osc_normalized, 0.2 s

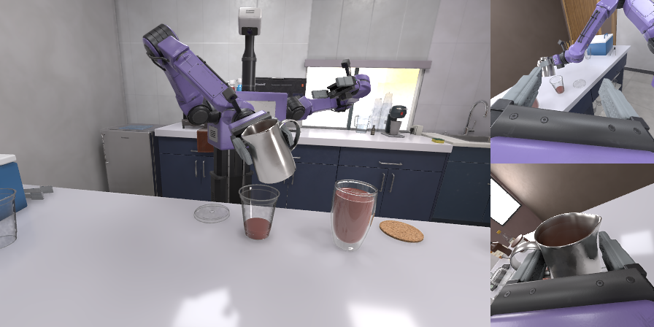R 652 -276 1156, 96 -15 -22, -23 -89 -40, 82. L 407 116 1282, 15 -99 -7, -91 -11 -40, 94. Camera 1051 -540 1259, -85 45 -28, 46 89 3

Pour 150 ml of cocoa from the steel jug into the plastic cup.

[-0.043, 0.157, -0.037, 0.141, -0.012, 0.047, -0.54, 0.000, 0.000, 0.000, 0.000, 0.000, 0.000, -1.00]
